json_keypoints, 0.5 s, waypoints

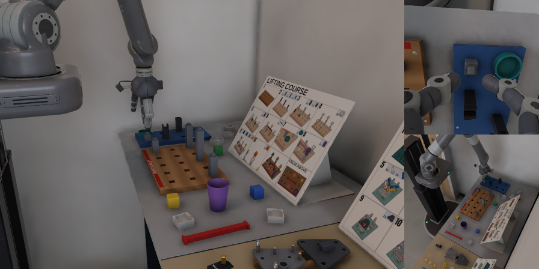R 382 348 892, 0 6 -100, 1 100 6, 29, tips 0 -27 176, 30 125 157, 0 25 178, -30 123 158. Base. Camera 167 -952 1282, 30 90 -32, 95 -32 -1
{"arm": {"points": [382.1, 340.8, 1012.1, 381.8, 323.3, 890.9, 382.2, 372.1, 893.7], "thumb": [0.0, -27.5, 175.6], "index": [30.3, 124.6, 156.6], "middle": [0.0, 24.8, 177.8], "ring": [-30.3, 123.3, 158.3]}, "base": [0.0, 0.0, 0.000]}

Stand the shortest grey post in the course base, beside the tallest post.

{"arm": {"points": [382.5, 343.8, 965.3, 382.2, 326.5, 844.1, 383.1, 375.3, 847.0], "thumb": [0.0, -25.6, 175.6], "index": [30.3, 124.7, 156.6], "middle": [0.0, 22.8, 177.8], "ring": [-30.3, 124.4, 157.3]}, "base": [-0.2, 0.0, 0.000]}
